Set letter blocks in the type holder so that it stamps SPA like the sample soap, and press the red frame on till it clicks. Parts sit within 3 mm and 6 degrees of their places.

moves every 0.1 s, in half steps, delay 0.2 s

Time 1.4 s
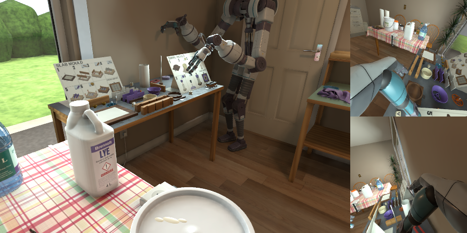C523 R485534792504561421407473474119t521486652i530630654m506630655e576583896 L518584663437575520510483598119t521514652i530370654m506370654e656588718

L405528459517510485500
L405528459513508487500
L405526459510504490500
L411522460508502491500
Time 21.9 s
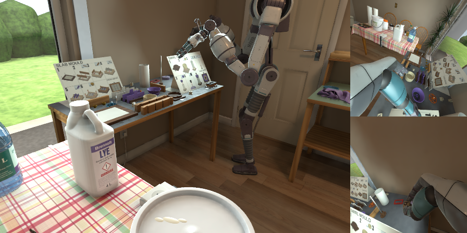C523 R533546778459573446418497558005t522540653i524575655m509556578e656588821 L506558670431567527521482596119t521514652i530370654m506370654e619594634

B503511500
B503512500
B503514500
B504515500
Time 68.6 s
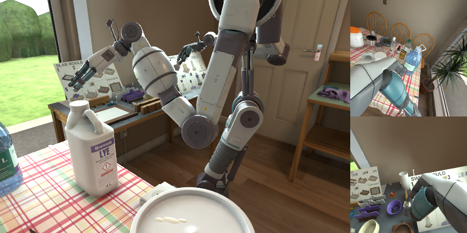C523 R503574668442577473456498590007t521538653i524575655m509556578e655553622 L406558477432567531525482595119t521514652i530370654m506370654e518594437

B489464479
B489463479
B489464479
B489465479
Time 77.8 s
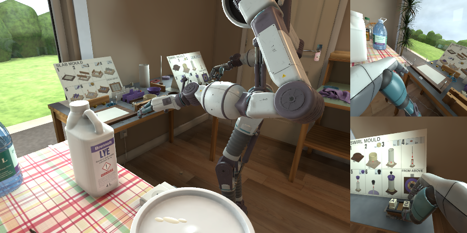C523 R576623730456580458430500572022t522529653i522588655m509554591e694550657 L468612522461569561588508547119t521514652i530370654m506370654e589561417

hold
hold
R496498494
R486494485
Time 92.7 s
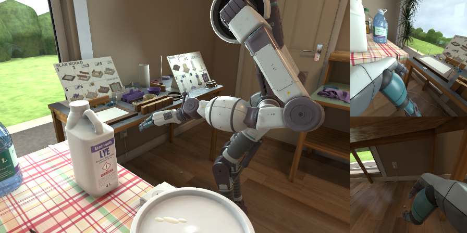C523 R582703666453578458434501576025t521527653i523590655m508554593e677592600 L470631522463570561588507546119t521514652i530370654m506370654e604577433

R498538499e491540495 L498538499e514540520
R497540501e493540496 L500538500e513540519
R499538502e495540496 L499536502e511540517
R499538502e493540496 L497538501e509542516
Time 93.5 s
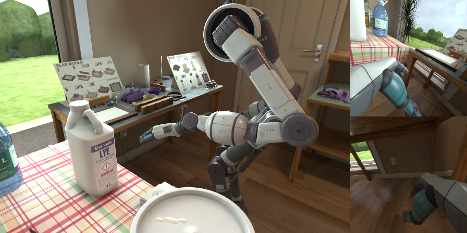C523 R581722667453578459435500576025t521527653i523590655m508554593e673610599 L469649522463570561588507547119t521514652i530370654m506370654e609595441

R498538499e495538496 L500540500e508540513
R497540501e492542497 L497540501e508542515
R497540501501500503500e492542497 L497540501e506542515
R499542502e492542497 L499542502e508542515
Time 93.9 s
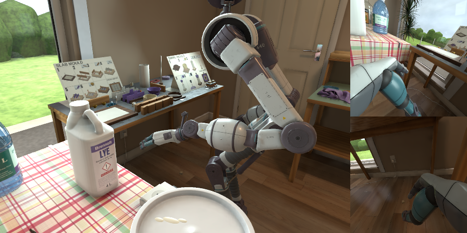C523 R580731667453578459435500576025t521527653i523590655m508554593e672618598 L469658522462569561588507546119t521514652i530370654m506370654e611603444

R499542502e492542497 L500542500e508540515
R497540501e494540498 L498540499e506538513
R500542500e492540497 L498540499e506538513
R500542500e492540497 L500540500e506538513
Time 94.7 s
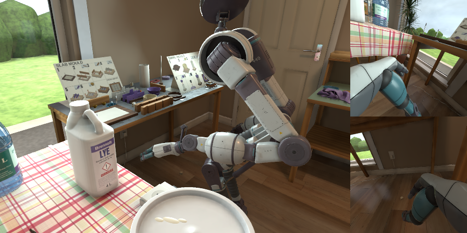C523 R580749667452577459434499576025t521527653i523590655m508554593e668636597 L469676522462569561588507546119t521514652i530370654m506370654e614621450

R499540502e492538497 L500542500e504536512
R499542502e492540497 L500542500e506536513
R500542500e492540497 L500542500e506538515
R500542500e491540497 L498542499e506538515
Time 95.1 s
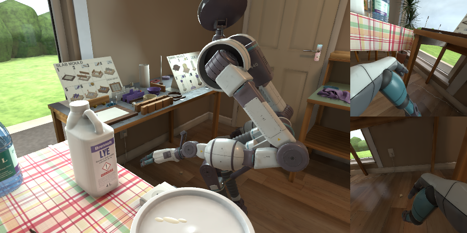C523 R579758667452577459434499576025t521527653i523590655m508554593e667645597 L469685522462569561588507546119t521514652i530370654m506370654e615629453

R499540502e491540497 L498542499e504536514
R499538502e492538497 L500540500e504534512
R500540500e494538498 L500538500e504534512
R498542499e492540497 L500540500e506536515
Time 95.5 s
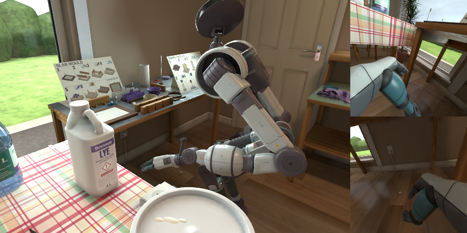C523 R579767667452577459435499576025t521527653i523590655m508554593e665654596 L468694522462569561588507546119t521514652i530370654m506370654e616638456

R498542499e491540497 L500542500e506536515
R498538499e491538495 L500538500e504534512
R500538500e491538495 L499538502e504534514
R499536502e493538496 L500536500e506534515
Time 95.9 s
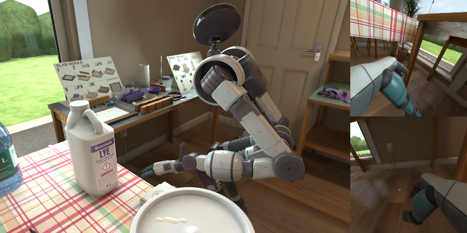C523 R579776667452577459434499576025t521527653i523590655m508554593e663663596 L468703522462569561588507546119t521514652i530370654m506370654e617645459

R499532502e496536494 L498532499499498502500e506534513
R498526499e498532493 L498524499e505530510
R498520499e497524495 L500518500502500501500e505524510
R497512501e495516496 L500512500e504514512
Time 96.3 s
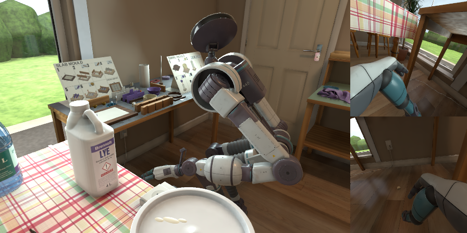C523 R579783668452577459435499576025t521527653i523590655m508554593e661671595 L468710522461569561588508547119t521514652i530370654m506370654e617653461

Le504508512
hold
hold
R494504506501500496500i500499500e508496513
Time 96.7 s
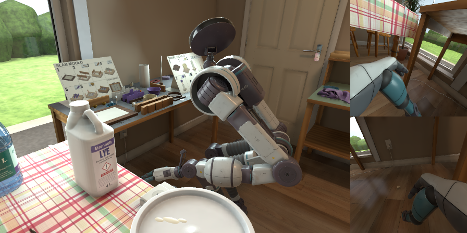C523 R579785668452577459435499576025t521527653i523590655m508554593e661675594 L468712522461569561588508547119t521514652i530370654m506370654e618656464

R485506514502502488500t500502500i500498500e518490527
R481510525503504480500t500506499i500495499m500500497e525486544
R481514538502506475500t500501500i500499500m500501500
R485516552500510470500m500500501
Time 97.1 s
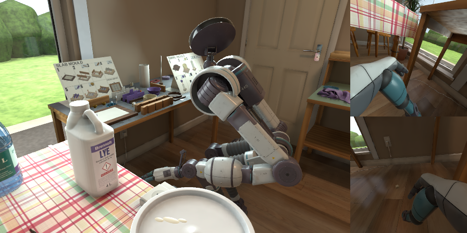C523 R577786670456580460435503576023t521528653i523588655m508554593e663674597 L468712522461569561588508547119t521514652i530370654m506370654e619656464

R485518563496512467500m500500502
R485518569494514466500
R483516570494516466500
R470512564497516465500
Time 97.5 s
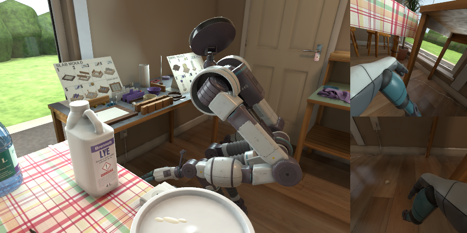C523 R574791682472588461443518580022t521529653i523588655m508554593e666673611 L468712522461569561588508547119t521514652i530370654m506370654e619656464

R452508554500516464500e429552516
R431502540502514463500e429548529
R415498526506512464500e426544536
R401498513510512463500e413548525
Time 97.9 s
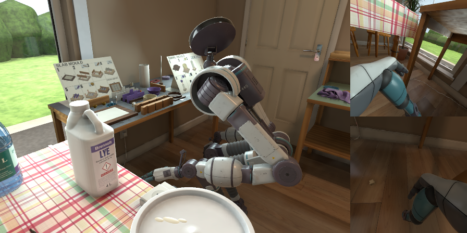C523 R566793694490592461460532586022t521528653i523588655m508554593e653683616 L468712522461569561588508547119t521514652i530370654m506370654e619656464

R394500500512512464500e406546527
R393508485515512467500e409540531
R398516476519512468500e409534531
R409526463521514469500e411530527
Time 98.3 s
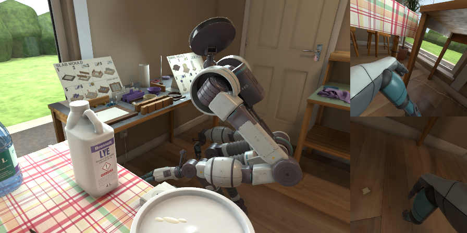C523 R546793697510594468477534591022t521528653i523588655m508554593e635693623 L468712522461569561588508547119t521514652i530370654m506370654e619656464

R420534456522514472500e412526523
R433542450521514475500e414522524
R440548446523516476500e409518524
R446550448523518476500e399514525
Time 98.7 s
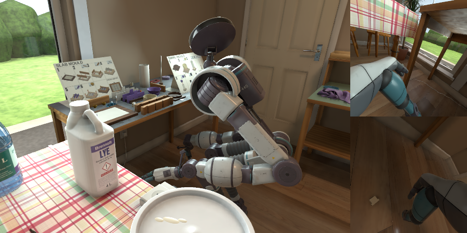C523 R528799690527594481493521597022t521528653i523588655m508554593e616699629 L468712522461569561588508547119t521514652i530370654m506370654e619656464

R449548451521518475500e389510523
R455540464514516477500e386506518
R462530476510516478500e391502503
R470516488506512483500e410500497
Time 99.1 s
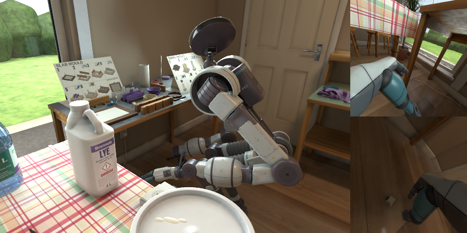C523 R517809680542590493508504600022t521528653i523588655m508554593e595702634 L468712522461569561588508547119t521514652i530370654m506370654e619656464

R477508492501508490500
R489502496497504495500
hold
hold
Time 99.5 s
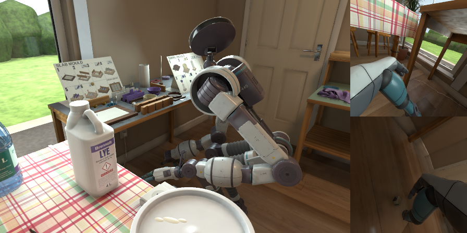C523 R512812677551586492516499599022t521528653i523588655m508554593e576702634 L468712522461569561588508547119t521514652i530370654m506370654e619656464

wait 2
R499500502
R497500501
R497500501
hold
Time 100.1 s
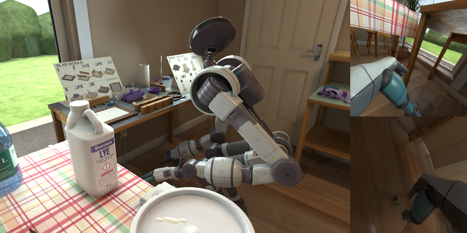C523 R512812677551585491516500599022t521528653i523588655m508554593e575702634 L468712522461569561588508547119t521514652i530370654m506370654e619656464

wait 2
R499502502
R496506505
R494508504
R494508504
R496508505
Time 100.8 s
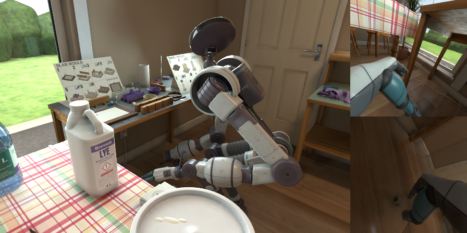C523 R511813678551585491516500599022t521528653i523588655m508554593e574702635 L468712522461569561588508547119t521514652i530370654m506370654e619656464

R496508505
R496508505
R494508504
R494508504
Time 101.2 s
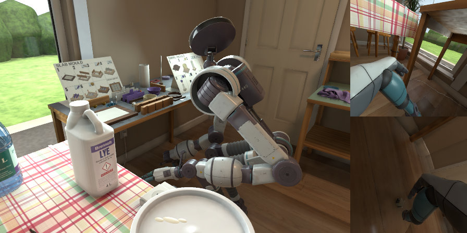C523 R510815679551585491516500599022t521528653i523588655m508554593e571702635 L468712522461569561588508547119t521514652i530370654m506370654e619656464

R497508503
R497508503
R497510503
R497510503
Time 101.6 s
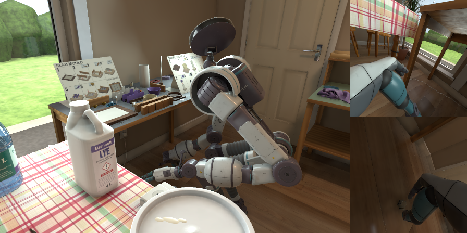C523 R509816680551585491516500599022t521528653i523588655m508554593e568701636 L468712522461569561588508547119t521514652i530370654m506370654e619656464

R497508503
R497508501
R497510501
R501512503
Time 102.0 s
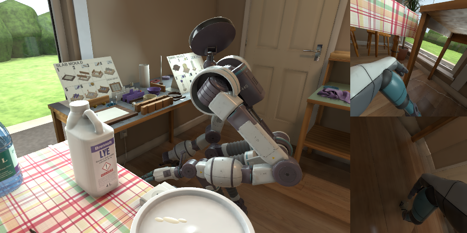C523 R508818681551585491516500599022t521528653i523588655m508554593e565701636 L468712522461569561588508547119t521514652i530370654m506370654e619656464

R499510502
R500510500
R500510500
R500510500
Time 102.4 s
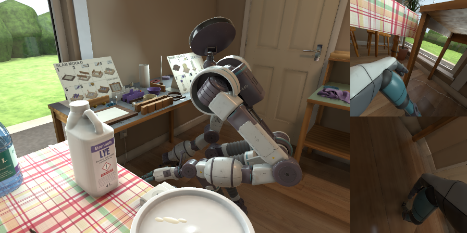C523 R508821681551585491516500599022t521528653i523588655m508554593e563700636 L468712522461569561588508547119t521514652i530370654m506370654e619656464

R500500500i500501500
R501500498500500500500
hold
R500500500
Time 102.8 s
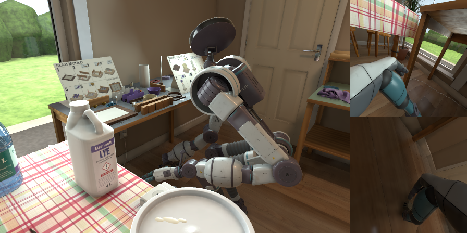C523 R508822681551585492516500599022t521528653i522588655m508554593e562700636 L468712522461569561588508547119t521514652i530370654m506370654e619656464

Rt500499500
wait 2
R500498500
R500496500
hold
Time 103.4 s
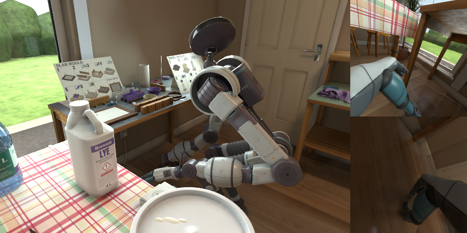C523 R508822681551585492516500599023t521528653i522588654m508554593e562700636 L468712522461569561588508547119t521514652i530370654m506370654e619656464

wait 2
R500502500t500503500i500498500
Rt500504500i500496500
Rt500504500
Rt500503500i500496500
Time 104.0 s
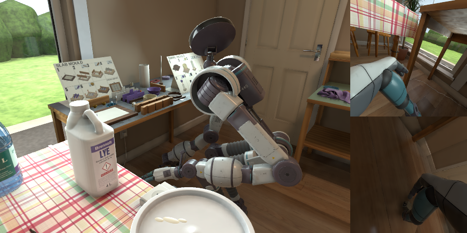C523 R508821681551585492516500599023t521528653i523588655m508554593e562700636 L468712522461569561588508547119t521514652i530370654m506370654e619656464

Rt500503500i500496500
Rt500503500i500496500
Rt500503500i500496500
Rt500503500i501496500
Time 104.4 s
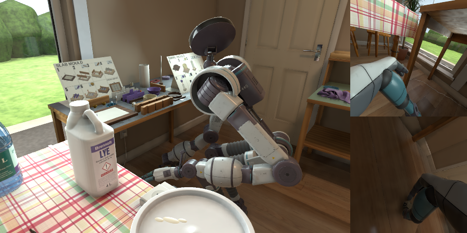C523 R508821681551585492516500599016t521533653i523583655m508554593e562700636 L468712522461569561588508547119t521514652i530370654m506370654e619656464

Rt500503500i501496500
Rt500503500i501496500
Rt500503500i500496500
Rt500504500i500495500
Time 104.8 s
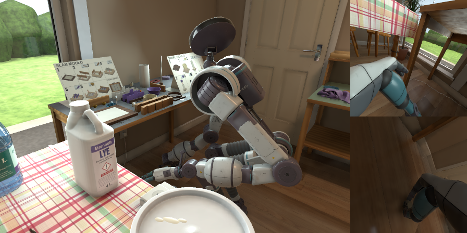C523 R508821681551585492516500599010t522536653i524578655m508554593e562700636 L468712522461569561588508547119t521514652i530370654m506370654e619656464

Rt500501499i500498499
Rt501505498i501495498m500500497
Rt501507498i501493498m500499496
Rm500500496
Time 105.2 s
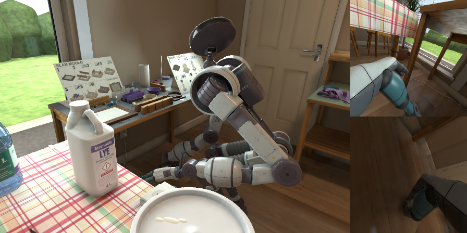C523 R508821681551585492516500599007t521537653i524576655m508554593e562700636 L468712522461569561588508547119t521514652i530370654m506370654e619656464

Rm500500496
R500488500t500508499i501493498m500500496
R502472501m500500496
R506452508499500502500m500500496
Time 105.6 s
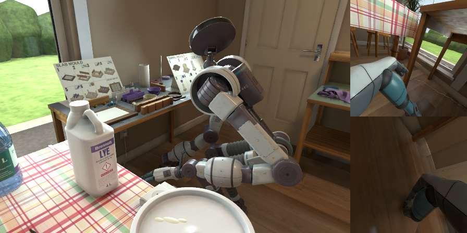C523 R508821681551585492516500599006t522538653i524575655m509554588e562700636 L468712522461569561588508547119t521514652i530370654m506370654e619656464

R513436519499500504500
R532430530497500509500t501507498m500500496
R554430539497500516500
R573430533499500523500
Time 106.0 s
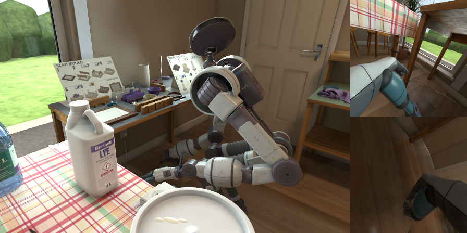C523 R509812683550586491516500599006t521538653i524575655m509554583e573702637 L468712522461569562588508547119t521514652i530370654m506370654e619656464

R580426519501500528500m500501498e663482507
R583424503502498530500
R581420492502498530500
R577418484502500530500
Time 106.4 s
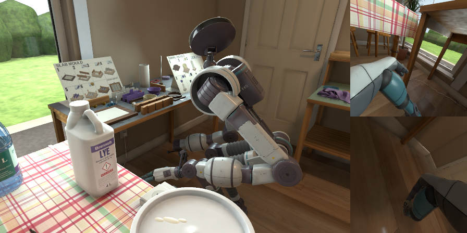C523 R523796689535593491516504599006t521538653i524575655m509555580e604700639 L468712522461569562588508547119t521514652i530370654m506370654e618656464

R574418481504500531500e642444479
R574418481504498531500
R575418479504498531500
R572416480506498532500e629416470
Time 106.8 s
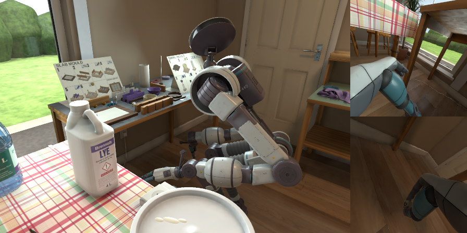C523 R539779687512599493514505599006t521538653i524575655m509555579e637690635 L468712522461569562588508547119t521514652i530370654m506370654e618656464

R572418480506498532500e623406468
R572418482506498534500e617396461
R573416483506498534500e610386455
R573416485507496534500e602378448
